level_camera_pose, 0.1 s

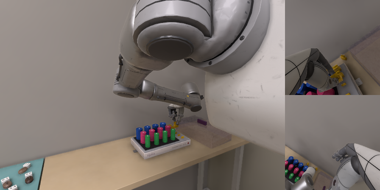R 248 -64 778, 0 100 0, -43 0 90, 104, tips 9 -10 133, 25 112 135, 7 113 135, -11 113 131. L 188 352 869, -3 100 4, 48 4 -88, 0, tips 17 -40 134, 17 -63 135, 7 -49 67, -11 -47 60. Base. Camera 466, -1 21 98, 100 2 0
R562484445500600500457500590104t500500500i500500500m500500500r500500500 L547588467497600504548504412000t500500500i500500500m500500500r500500500 B500500500

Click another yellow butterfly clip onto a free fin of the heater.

R562484444 L547590467498600504547505412001t501490496i502510497r500501500
